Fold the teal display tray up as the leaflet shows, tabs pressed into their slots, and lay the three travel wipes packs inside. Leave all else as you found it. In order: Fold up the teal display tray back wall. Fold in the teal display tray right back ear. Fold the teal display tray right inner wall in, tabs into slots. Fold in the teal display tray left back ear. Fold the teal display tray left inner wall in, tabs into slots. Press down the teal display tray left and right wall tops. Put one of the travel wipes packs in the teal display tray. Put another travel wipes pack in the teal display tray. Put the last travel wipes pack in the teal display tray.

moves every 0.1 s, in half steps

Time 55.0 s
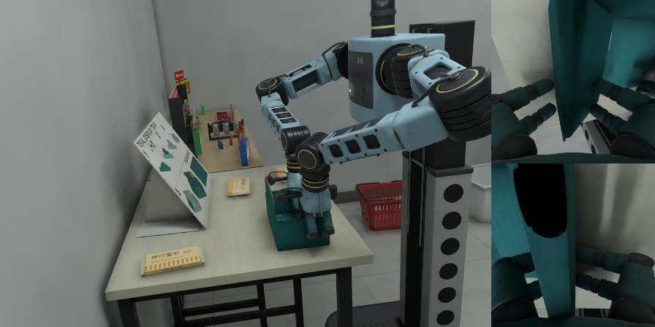C518 R527630514500600497494503600002t519488609i519507603m481507604r481489609e517556589 L530620471498596527492473596045t519531616i519470616m481470616r481530615e583539410

L502544496456500498500t500497499i500504498m500504498e420512515
L500538494464500498500t500498498i500503498m500503498r500497499
L500530492472500500500r500498498
L500518492486500500500t500499498i500502498m500502498r500497498
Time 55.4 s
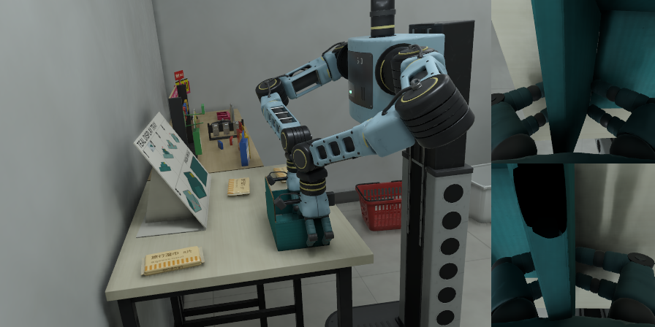C518 R527630514500600497494503600002t519488609i519507603m481507604r481489609e517556589 L530627469500600504491496600036t519527614i519475613m481475613r481526613e572541412

L502510492498500500500t500498498i500502498m500502498
L502504490506500500500t500497498i500503498m500503498r500497498
Rt500510495i500485479r500518487 L502502490510500500500t500497498i500503498m500504498r500496498
L502500490510500500500t500496497i500504496m500505496r500494496
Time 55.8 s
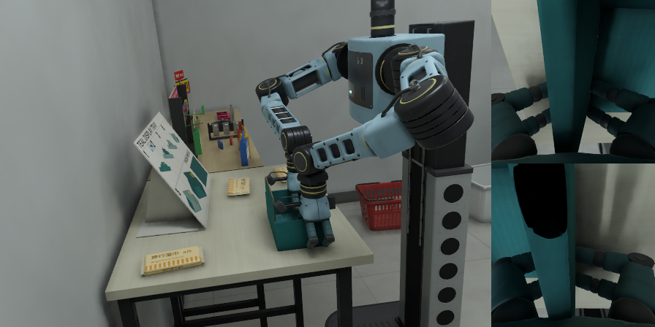C518 R527630514500600497494503600002t519488609i519507603m481507604r481489609e517556589 L530629468499600502491498600032t519525612i519478611m481478611r481524611e573541412

L502500492512500502500t500495496i500505495m500505495r500493495
L502500492512500502500t500495496i500505496m500504496r500492495
R502508506 L502498492514500502500t500494496i500505497m500504497r500491494
L502498494514500500500t500492496i500506497m500505497r500489494
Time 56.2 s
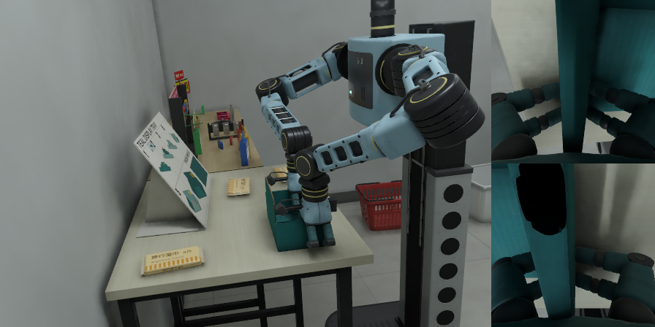C518 R527630514500600497494503600002t519488609i519507603m481507604r481489609e517556588 L530629467499600509491491599024t519523609i519483606m481483606r481522609e576540411

L502496496514500500500m500505498r500488494
Lt500493497i500505498m500505498r500489494
Lt500494498i500505498m500506498r500489494
L500496500t500494499i500506498m500506498r500490495
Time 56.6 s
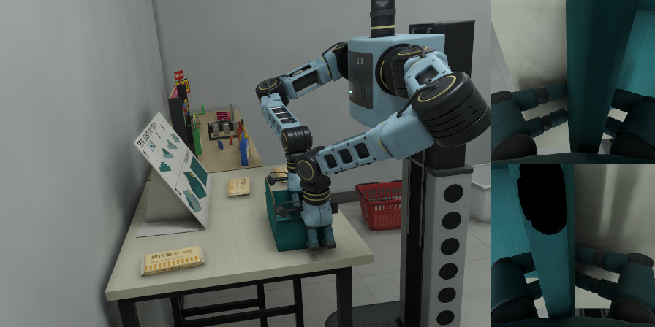C518 R527630514500600497494503600002t519488609i519507603m481507604r481489609e517556589 L530629467499599514491486599014t519517607i519487604m481487605r481517608e579540411

Lt500494498i500506497m500507497r500490494
Lt500494499i500507497m500507497r500490495
Lt500495499i500508496m500508496r500490495
Lt500496499i500508496m500509495
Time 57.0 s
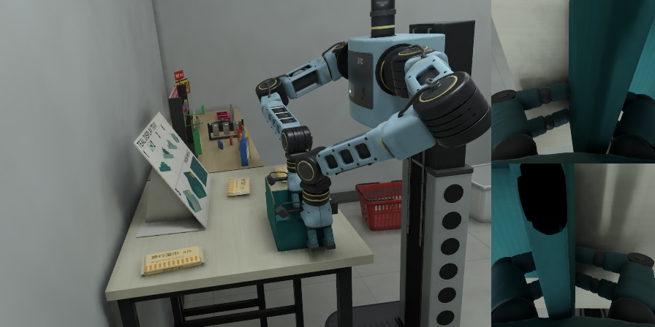C518 R527630514500600497494503600002t519488609i519507603m481507604r481489609e517556589 L530629466499599515491485598005t519512607i519491604m481490605r481511607e579540411

L502496504498500500500t500496499i500509495m500509494r500491495
L502502502490500500500t500495498i500509494m500510493r500490494
L502506502480500498500t500495497i500510492m500510492r500490493
L502510502476500498500m500511491
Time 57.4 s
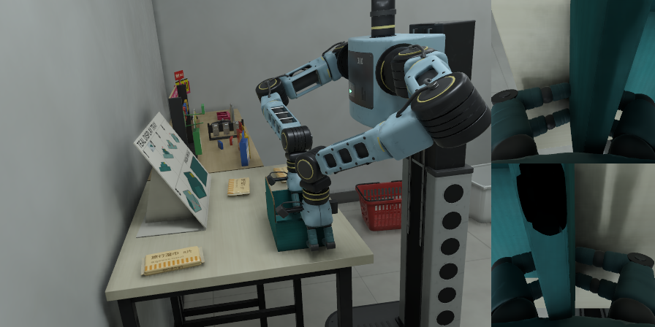C518 R527630514500600497494503600002t519488609i519507603m481507604r481489609e517556589 L530629466499599513491487599004t519512608i519492605m481491605r481511608e578540411

L502514502478500498500t500494497i500510491m500511490r500489492
Rm500485478 L502512502484500498500i500511490
Lm500512489r500489493
Lt500492493i500510493m500511493r500487489
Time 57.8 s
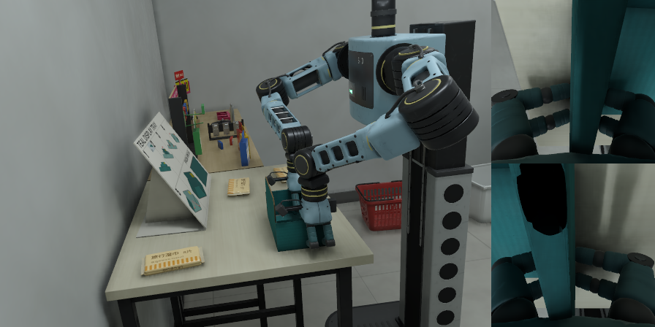C518 R527630514500600497494503600002t519488609i519507603m481507604r481489609e517556589 L530630466500600502491498600003t519511607i519492604m481491604r481510607e573541412

L502512504
Li500511492m500512492r500486489
hold
Rt500505498i500491490m500491490r500510495 Lt500496497i500506496m500506496r500492495
R502510506t500500499i500499500m500499500r500499500 L502514504t500500501i500500501m500500501r500501500
R502508506t500498500i500502500m500502500r500498500 L502512504t500502500i500498500m500498500r500502500
R502504506t500496500i500504500m500504500r500496500 L502506502t500504500i500496500m500496500r500504500
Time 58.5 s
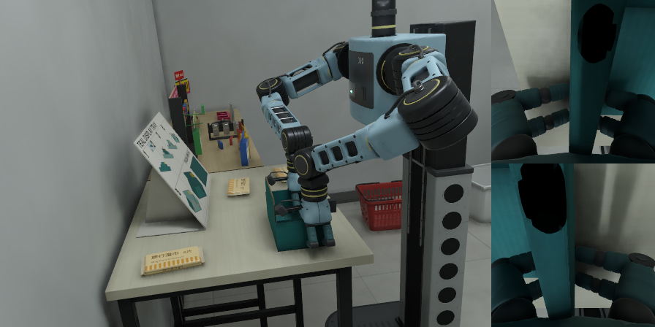C518 R527630514500600498494502600006t519486609i519509604m481509605r481486609e517556589 L530630466500600501491498600006t519513606i519490604m481489605r481512606e573541412

R502496504t500492500i500510501m500510501r500492500 L502498502t500508501i500491502m500492502r500508501
R502486504t500491500i500512503m500511502r500491500 L502488502t500509502i500489503m500490503r500510502
R500464500498498500500i500509504m500509503r500492500 L502464504502500500500t500506502i500492504m500492503r500507502
R496434494490496500500t500498500r500497500 L502434502510500502500t500502502m500496503
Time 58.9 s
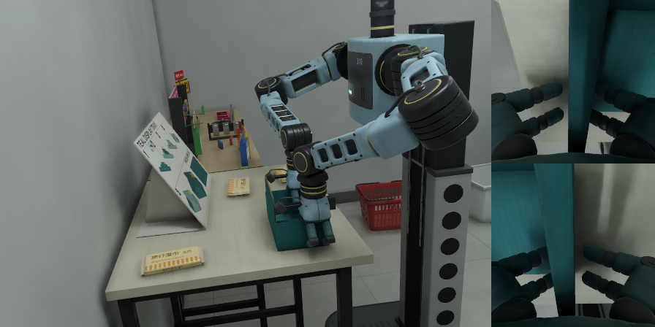C518 R527628514500600499493501600025t519478609i519519607m481519607r481478609e517555589 L530628466500600501491499600024t519521608i519481607m481481607r481520608e574541412

R496408490480496498500t500501500i500502502m500502502r500501500 L504408504520500502500t500500501m500498502r500501501
R498394490470496498500 L502394506530500504500i500499501r500500501
R500404488464498496500t500505500i500496501m500496501r500505500 L502404514536502504500t500495500i500504501m500504501r500496501
R500428482462498498500t500505500r500505500 L498428522538502504500m500505500
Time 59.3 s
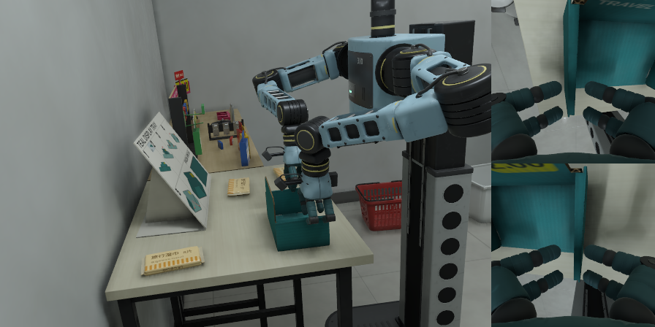C518 R526611512501598482491518598022t519480609i519519609m481519609r481481609e515549596 L530611467498598518491481598022t519519609i519481609m481481609r481519609e586537409

R502462474466500496500t500505500i500496500m500495500r500505500 L498460530534500502500t500495500i500505500m500505500r500495500
R504490468472500496500i500498500m500498500r500503500 L496488536528500502500t500498500i500502500m500502500r500497500
R504510470480500498500t500503498i500495497m500495497r500505497 L498508532520500500500t500497498i500505497m500505497r500495497
R504522480t500502500i500498500m500498500r500502500 L500524524t500498500i500502500m500502500r500498500
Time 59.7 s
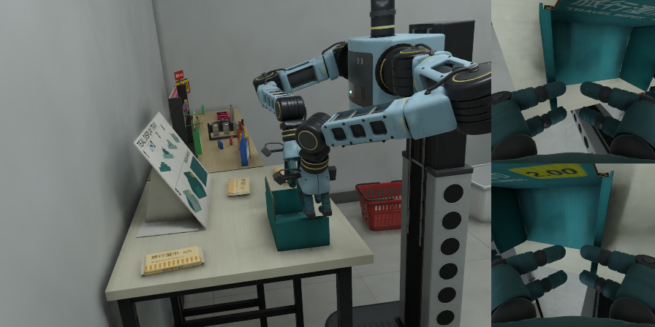C518 R526608506503594467491533594013t519485608i519514608m481514608r481485608e516551600 L529608473497594533492467594013t519515608i519486608m481486608r481515608e590536409

R504530490t500503498i500495497m500495497r500505497 L502530514t500497499i500505498m500505498r500496498
R502532498t500499501i500501501m500501501r500499501 L502532506t500501501i500499501m500499501r500501501
R502530502t500502499i500496498m500496498r500504498 L502528504t500500501i500499501m500499501r500500501
R502526504t500500502i500502503m500502503r500499502 L502526502i500497503
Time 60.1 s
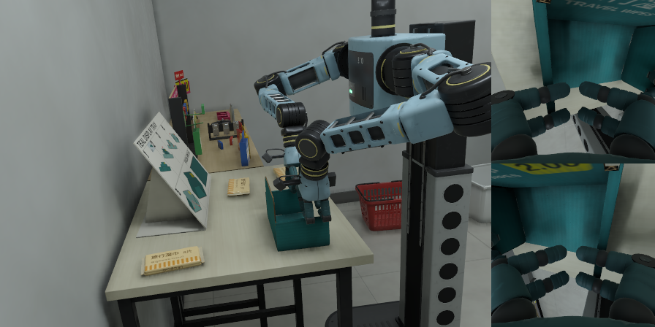C518 R527612505502594466491534594007t519486608i519510605m481510604r481488607e516553599 L529612474497594534492466594009t519514609i519489605m481489605r481514608e587537409

R502524502t500500501m500504505 L502526502m500496504
R502522500i500506507m500507507 Li500495506m500495506
Ri500507508m500508508 Li500494508m500494508
Ri500508508m500509509 Li500492510m500492510
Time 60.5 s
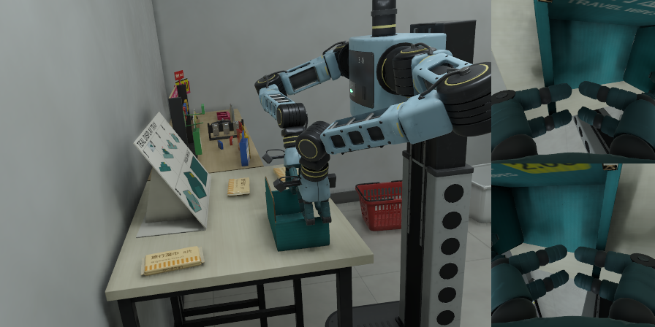C518 R527612505502594467491533594007t519486609i519509604m481509604r481487609e516553599 L529613474497595532492467594007t519514609i519491603m481491603r481514609e587537409

Ri500509509m500510510 Li500491510m500491511
Ri500510510m500511511 Li500490511m500490511
Ri500511510m500512511 Li500489511m500489512
R502522500496502498500i500512510m500513511 Li500488511m500488512
